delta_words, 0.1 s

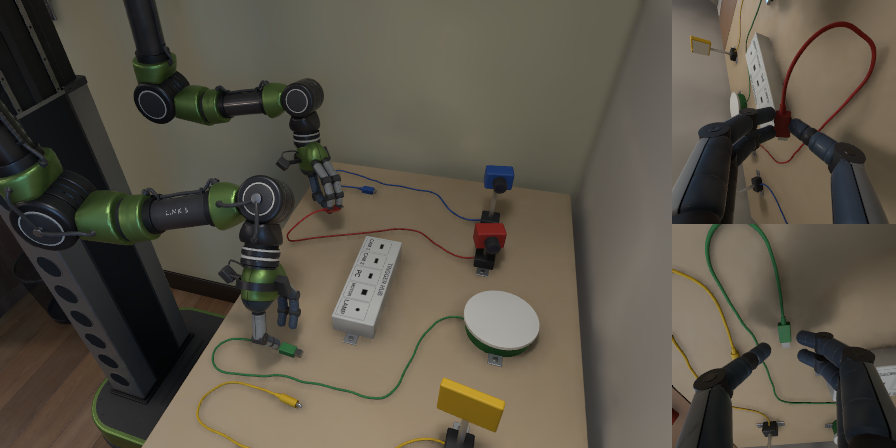R -129 644 496, 12 99 -4, 37 0 93, 28, tips 0 -23 146, 12 22 146, -12 22 146. L -44 611 802, 34 60 -73, -39 79 47, 12, tips 0 13 144, 12 -17 146, -12 -15 146. Base. Camera 705, -3 64 77, 100 5 0

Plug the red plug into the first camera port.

R right 0 open 1t500500500i500500500m500500500 L left 4 up 4 near 4 tipnear 10 ccw 8 tipleft 4 close 12t500485494i500512496m500517493 B500500500
